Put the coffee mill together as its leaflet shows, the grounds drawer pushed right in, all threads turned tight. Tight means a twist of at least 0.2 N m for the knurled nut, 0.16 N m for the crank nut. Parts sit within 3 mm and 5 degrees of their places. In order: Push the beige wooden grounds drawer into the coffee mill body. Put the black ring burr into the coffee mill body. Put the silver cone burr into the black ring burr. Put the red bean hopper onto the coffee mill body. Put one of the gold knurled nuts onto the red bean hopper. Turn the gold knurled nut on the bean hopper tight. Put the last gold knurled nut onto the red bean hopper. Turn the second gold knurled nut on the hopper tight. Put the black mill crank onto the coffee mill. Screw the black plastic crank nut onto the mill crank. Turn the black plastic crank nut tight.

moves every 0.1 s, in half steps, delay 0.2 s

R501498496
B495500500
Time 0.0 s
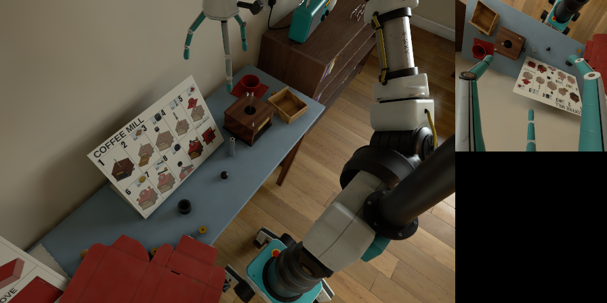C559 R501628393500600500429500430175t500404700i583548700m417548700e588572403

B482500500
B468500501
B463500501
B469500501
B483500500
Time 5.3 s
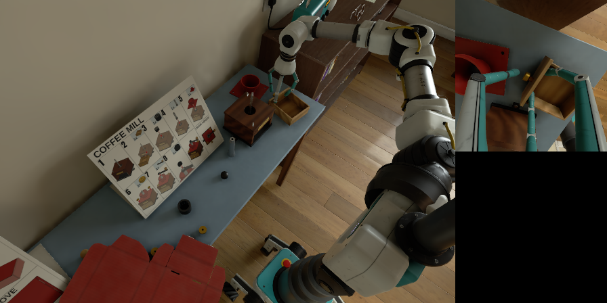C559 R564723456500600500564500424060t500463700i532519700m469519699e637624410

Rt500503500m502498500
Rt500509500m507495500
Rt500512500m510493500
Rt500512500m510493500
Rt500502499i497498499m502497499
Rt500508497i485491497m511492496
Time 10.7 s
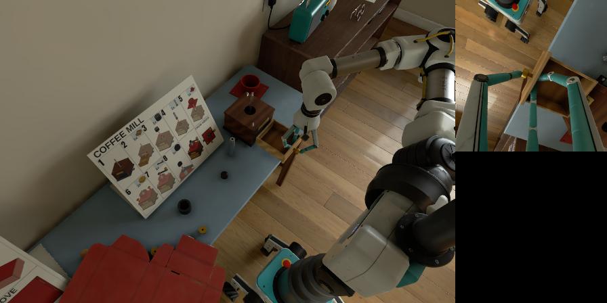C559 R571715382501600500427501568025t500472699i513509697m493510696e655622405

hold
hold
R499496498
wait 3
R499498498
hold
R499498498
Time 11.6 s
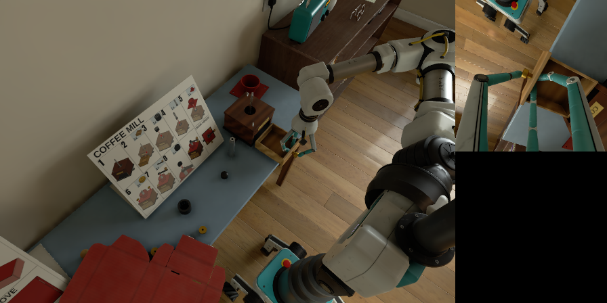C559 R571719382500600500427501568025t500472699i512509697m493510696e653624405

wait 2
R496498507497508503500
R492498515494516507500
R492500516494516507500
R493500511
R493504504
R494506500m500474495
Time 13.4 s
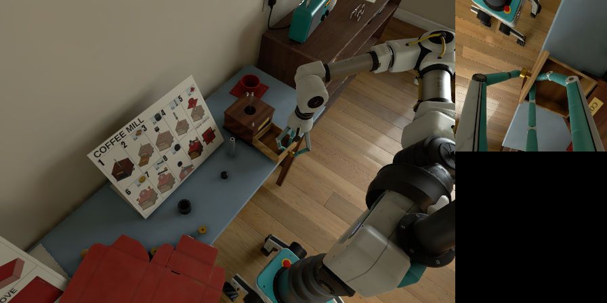C559 R568721385498600497432501573024t500468699i512506696m493507696e652625406

R482494522501494502500
Rt500540489i479493491m518489490
Ri476492490m515488490
hold
R486494505i486491493
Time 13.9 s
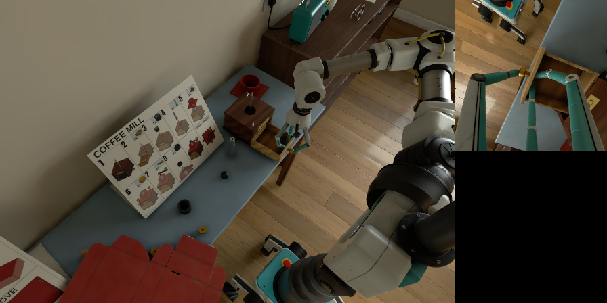C559 R567721389499600496427502569024t500466699i514503696m496505695e651625406

hold
R489492501
R497490495
R505488489
R510488484
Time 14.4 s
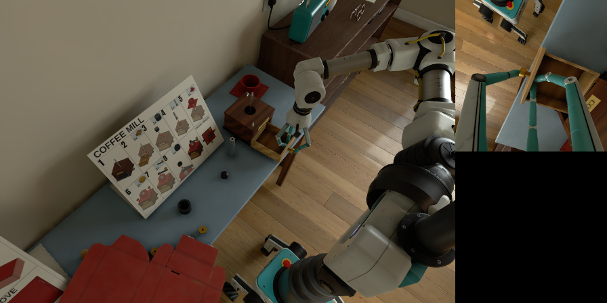C559 R567721389499600496427502569019t500467699i507505694m499506693e651625406

R512490485t500535490i485487492m512484492
R509492488t500532491i484484491m512481492
Ri483481490m513479490
hold
hold
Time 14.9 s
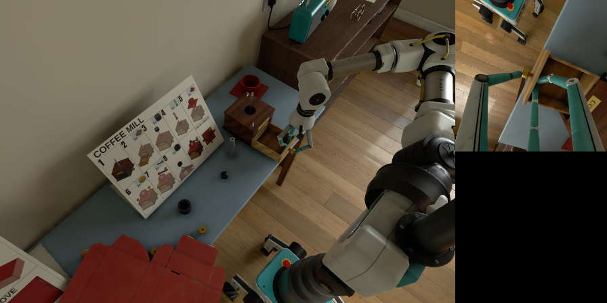C559 R569720387498600497428500569022t500473699i507511695m499512694e655625405

hold
hold
hold
R503496497
hold
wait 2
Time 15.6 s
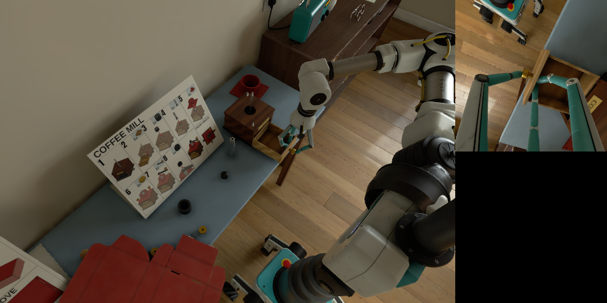C559 R570720386498600497428501569022t500472699i507510695m499512694e656625404

hold
R501498490498514501500
R501496486496526501500
R501498488496526501500
R497498495
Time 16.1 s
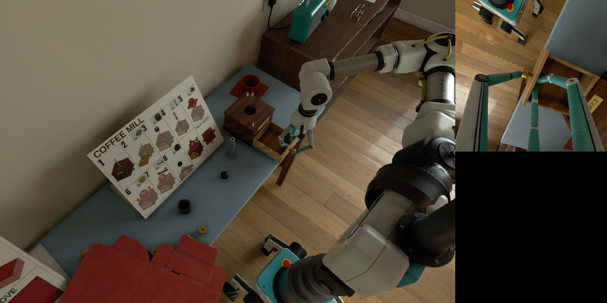C559 R570720386497600496431501572021t500472699i507510695m499511694e656625404

R496504499
R496506499
R494506500500500500500
R491502502
R488500499e491494504
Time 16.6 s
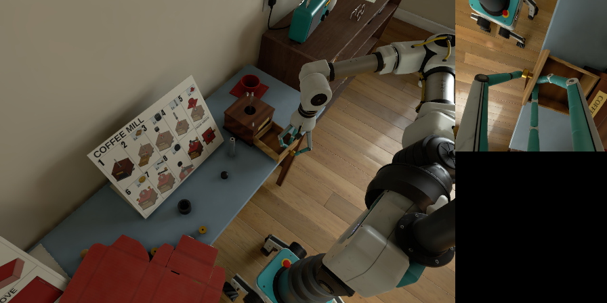C559 R570721385497600495438502578021t500472699i507510695m499511694e657626404

R484498496
R484496496i485483491m514482491
R485496500
R485496509501498502500
R483496516501494502500t500534490i486486492m515484491
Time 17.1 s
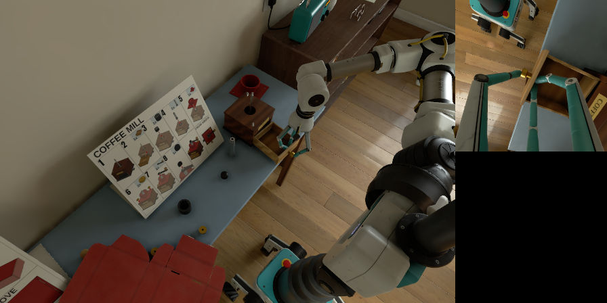C559 R568721384497600494437503578020t500470700i506508694m498509694e654625405

R481496526501492502500
R480494530501492502500t500536489i487488493m515487491
R481494526t500538488i487491493m513488493
Rm512489493
Rt500540488
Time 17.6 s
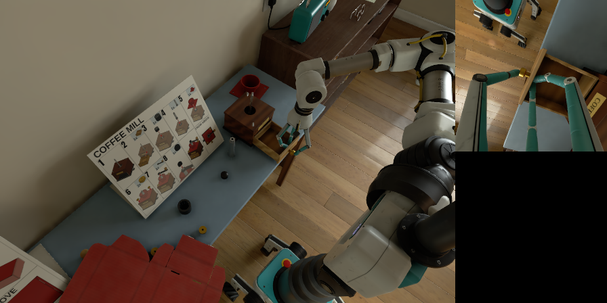C559 R568721387499600493433504574018t500466700i506504694m498505693e653625406

R480496507
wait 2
R485494502
R493490496
R498488491
R503488488503502505500
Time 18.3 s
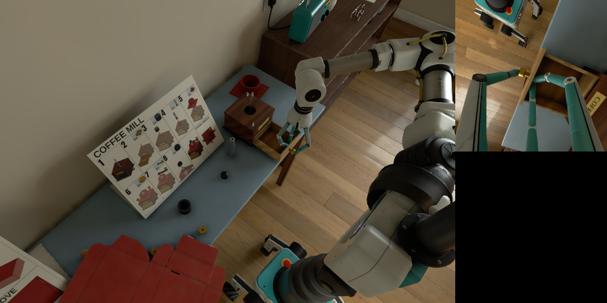C559 R569721388499600493432504574018t500466700i506504694m498505693e652625406

R502490490i486490493m512487493
Rt500536489i486487492m512485492
Rt500534490i485485492m513483492
Rt500533490i485484491m513482491
hold
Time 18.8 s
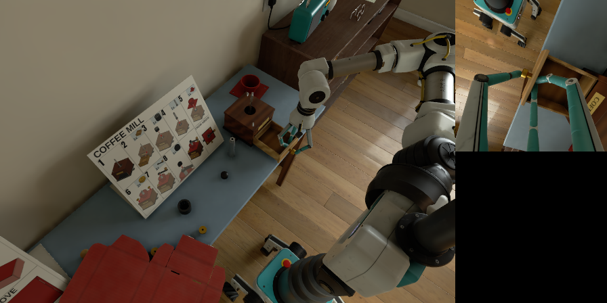C559 R569720386497600494433503574020t500471699i506509694m498510694e655625404

hold
R504492493502506500500
R507490487503510503500
R507490489503510503500
R501494494
R498502500
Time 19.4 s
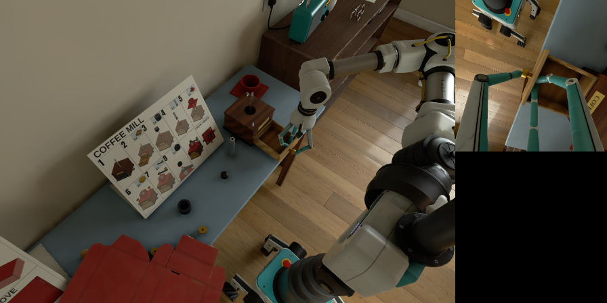C559 R570720386497600495435502576021t500471700i507509694m498510694e657625404

R496508501
R496506501
R493502502500500500500
R488500499
R483498494
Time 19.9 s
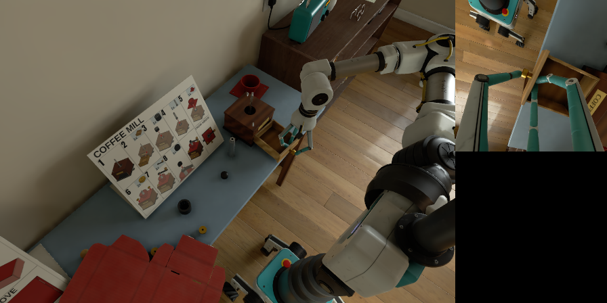C559 R570720386496600496437501577021t500471700i506509694m498510694e657626404

R483496494
R484494498m514484491
R485494509502498500500
R483494518502494500500i487487492m515485491
R481494526501492502500m513486492
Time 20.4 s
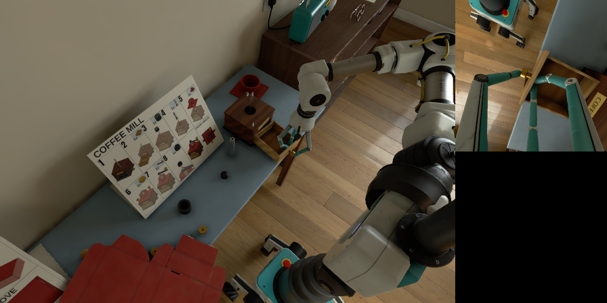C559 R569721385497600495436502577019t500469700i505508694m497508694e655626405

R480492530501492502500t500537489i488489494
R480490524501494504500t500539488m513488493
hold
hold
R478490507
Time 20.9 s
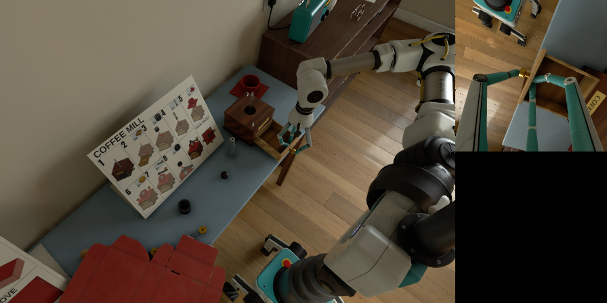C559 R569721389498600494432503573018t500466701i505504693m497505693e654626405

hold
hold
R484488500
R491486496e517496492
R499484489
R503484488
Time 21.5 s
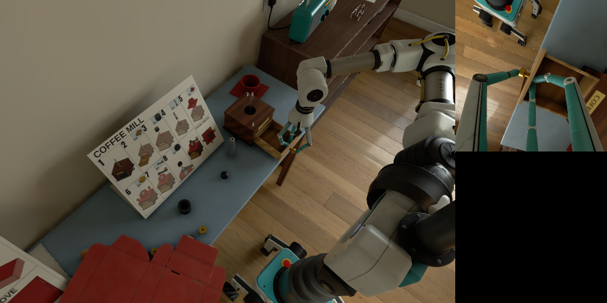C559 R569721389498600494431503573018t500466701i505504694m497505693e654626405

R502488490
R500492494t500536489i486488492m513485492
Rt500534489i485485491
Rt500533490m513482491
hold
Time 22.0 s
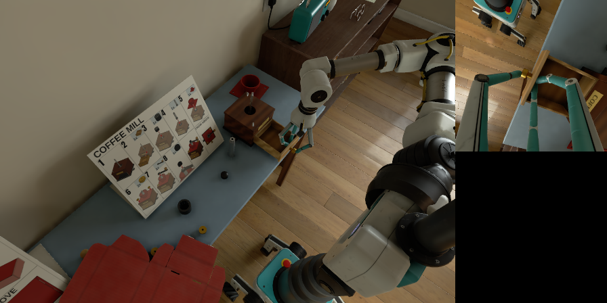C559 R570719387497600495432501573020t500471700i506509695m498510694e657625404

hold
R503498495500502502500
R508500492499504504500
R513500489499506506500
R514500487499506506500
hold
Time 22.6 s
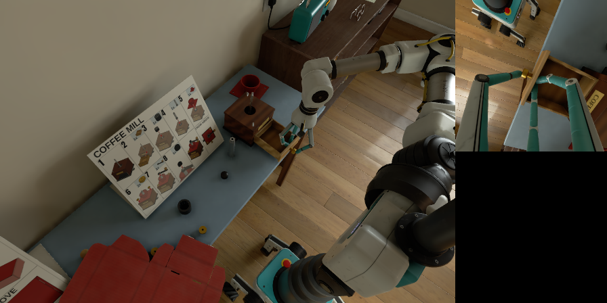C559 R571720386495600494433501575021t500471700i506510695m498510694e660626402

hold
hold
R500498498t500532490i484483490m514482491
hold
R500498500
R496502501498498500500
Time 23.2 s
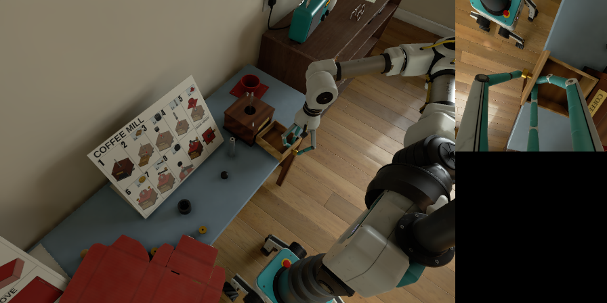C559 R572720385493600494435500576021t500471700i506510695m498510694e662627401

R493504502
R494508500
R496506501
R493502502
R491500502
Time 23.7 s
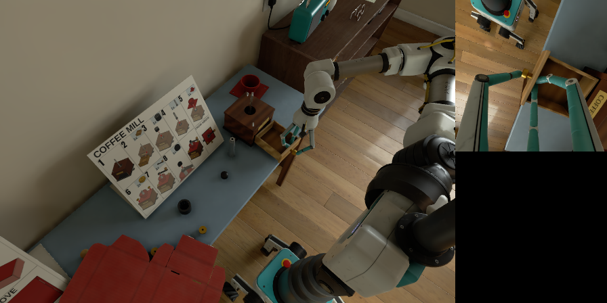C559 R571721386494600493434501575021t500471700i506510695m498510694e661627402

R486498497
R487498493
hold
R494496500500498500500
R494496509500494502500
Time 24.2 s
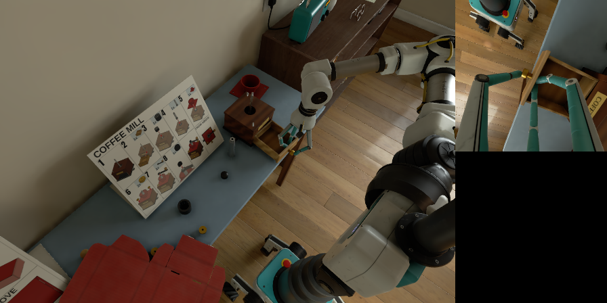C559 R569722386494600493434501575021t500471700i506510695m498510694e658627403

R492496516500492502500
R490496522502490500500
R493496521502492500500t500531491m515483491
hold
hold
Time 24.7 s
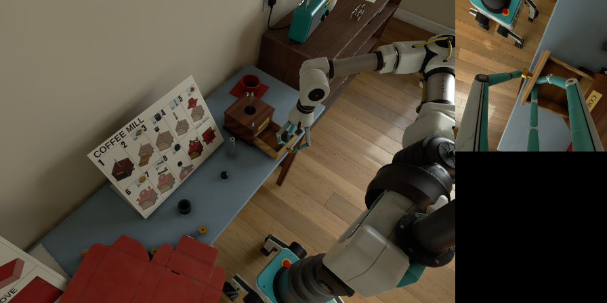C559 R567722390494600492431501572021t500471700i506510694m498510694e657626404

hold
R499498498
hold
R498498500
R489496510500498500500
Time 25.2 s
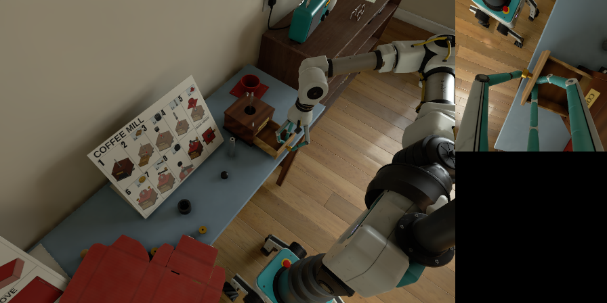C559 R567722391494600492430501571021t500472700i506510695m498511694e657626404

R478494521500496500500
R465496530e470490513
R456496534
R454496536
R457496532
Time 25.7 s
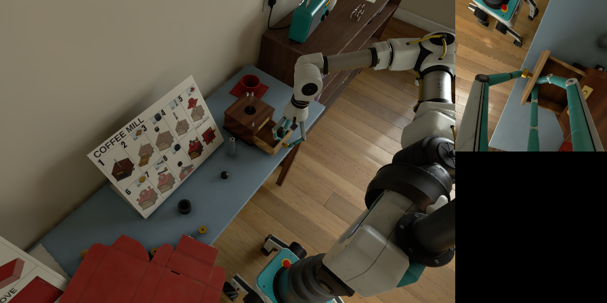C559 R563722395494599492428501570021t500472700i506510695m498511694e654626405

R465498526
R475496516
R485496509
Ri483482489m515483490
hold
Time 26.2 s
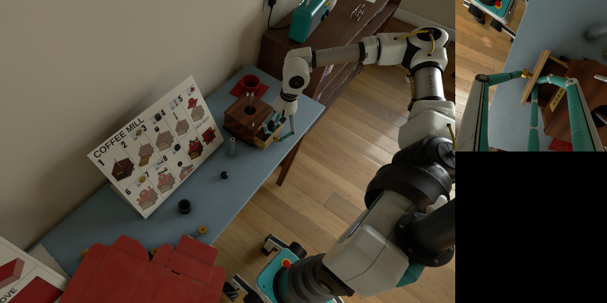C559 R555721401494600492428501570021t500472700i506510695m498511694e645624408

hold
R501498496t500523494i488487493m512487493
R501498496500498500500t500508498i496495498m504496498
R501496496t500499500i501500500m499500500
R500494498500500500500t500499500i501500500m499500500
R500492498t500498500i501500500m498500500
R499486496502500499500t500498500i502501500m498500500
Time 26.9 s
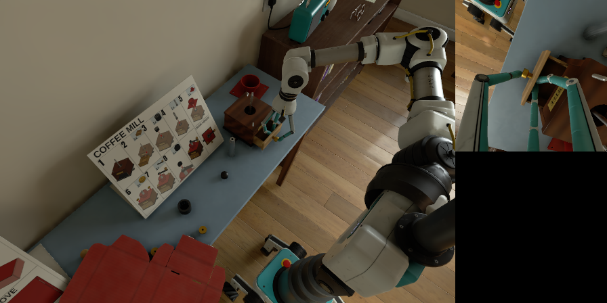C559 R555721401494599492428501569023t500470700i507511695m498512694e645624408

R490474489510490494500t500495500i508503501m491503501
R484460483517482490500t500492500i518506503m477507504
R485448484517484490500t500495499i517505503m478505504
R493446488513490497500t500500499i512503503e494474500
R502456492509498504500t500504500i506501502m494500502e518484492
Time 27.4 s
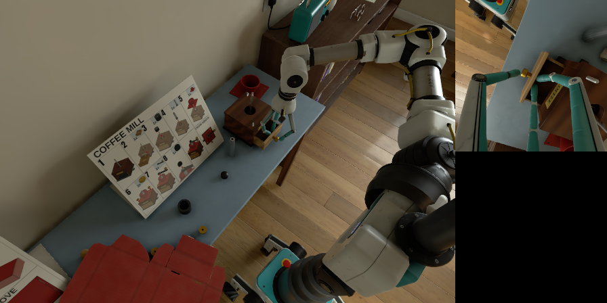C559 R554717401498600497424500565045t500462700i520515697m481517697e640621409

R508470492510500511500e536494488
R521486483513500516500e558504482
R532496473516500518500m499499500
R540506465519500521500
R540516465521500524500
